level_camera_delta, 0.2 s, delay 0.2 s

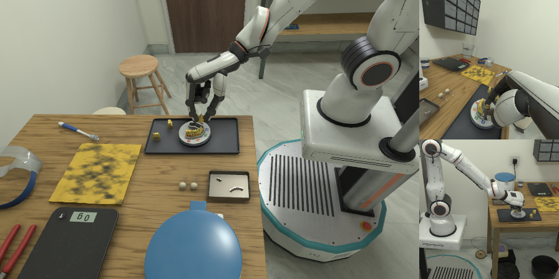R -46 450 482, -18 91 -39, -98 -19 -1, 0, tips 19 53 176, 24 84 178, 9 62 95, -14 59 85, -31 58 77. Base. Camera 528, -4 76 65, 100 5 0

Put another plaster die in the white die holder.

R500516500498499501501t501504499i501496499m499500501r500500500l501500500 B500500500
